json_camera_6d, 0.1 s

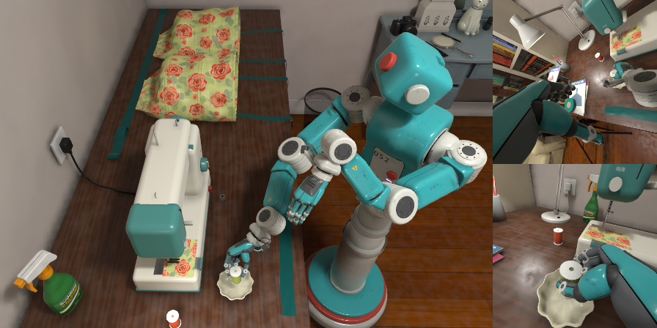R -29 281 970, -10 99 3, -100 -10 -1, 15, tips 10 13 81, 10 46 82, 4 29 44, -6 28 38, -14 27 35. L 121 96 835, 0 67 74, 72 -52 47, 63, tips 10 8 81, 14 -69 82, 3 -70 83, -8 -70 80, -19 -69 68. Camera 987, 0 -67 -74
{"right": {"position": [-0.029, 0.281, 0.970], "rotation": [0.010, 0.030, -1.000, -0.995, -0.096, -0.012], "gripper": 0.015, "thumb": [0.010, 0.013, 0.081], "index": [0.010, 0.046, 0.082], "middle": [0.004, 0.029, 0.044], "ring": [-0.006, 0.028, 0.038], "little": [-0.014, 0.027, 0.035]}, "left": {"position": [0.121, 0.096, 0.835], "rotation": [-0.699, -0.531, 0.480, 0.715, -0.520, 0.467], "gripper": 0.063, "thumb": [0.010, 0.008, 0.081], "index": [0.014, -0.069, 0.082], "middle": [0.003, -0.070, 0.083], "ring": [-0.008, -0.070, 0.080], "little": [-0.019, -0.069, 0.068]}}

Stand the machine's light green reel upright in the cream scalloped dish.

{"right": {"position": [-0.029, 0.282, 0.971], "rotation": [0.009, 0.030, -1.000, -0.995, -0.096, -0.012], "gripper": 0.000, "thumb": [0.011, 0.017, 0.081], "index": [0.011, 0.041, 0.081], "middle": [0.004, 0.029, 0.044], "ring": [-0.006, 0.027, 0.038], "little": [-0.014, 0.027, 0.035]}, "left": {"position": [0.121, 0.096, 0.835], "rotation": [-0.699, -0.531, 0.479, 0.715, -0.519, 0.468], "gripper": 0.063, "thumb": [0.010, 0.008, 0.081], "index": [0.014, -0.069, 0.082], "middle": [0.003, -0.070, 0.083], "ring": [-0.008, -0.070, 0.080], "little": [-0.019, -0.069, 0.068]}}
